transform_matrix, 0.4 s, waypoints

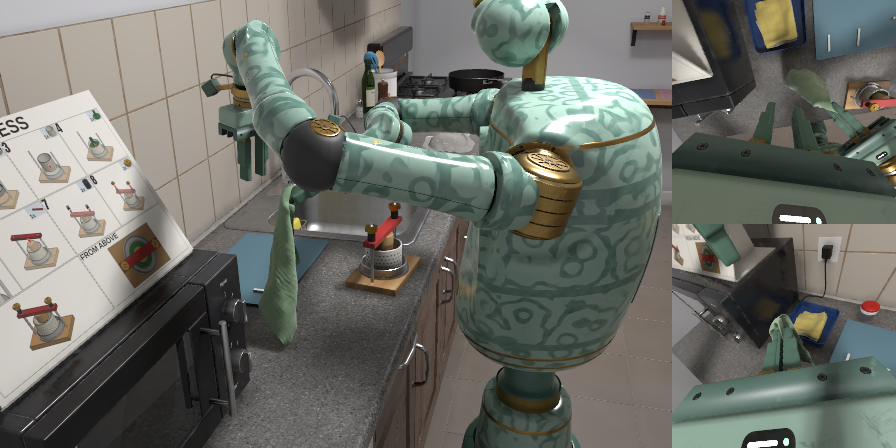R 451 14 295, 76 47 -45, 53 -85 1, 2. L 503 105 375, 10 -6 -99, -49 -87 0, 24. Base. Camera 128 1126 726, 20 -90 -39, -98 -21 -4
right matrix: 0.376 0.529 0.761 0.451 0.244 -0.849 0.469 0.014 0.894 0.009 -0.448 0.295; gripper: 0.002
left matrix: 0.867 -0.488 0.098 0.503 -0.485 -0.873 -0.056 0.105 0.113 0.001 -0.994 0.375; gripper: 0.024
base: 0.000 0.000 0.000

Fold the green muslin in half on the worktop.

right matrix: 0.457 0.638 0.620 0.449 0.376 -0.770 0.516 -0.002 0.806 -0.003 -0.592 0.321; gripper: 0.000
left matrix: 0.770 -0.621 0.145 0.483 -0.610 -0.784 -0.116 0.129 0.186 0.001 -0.983 0.366
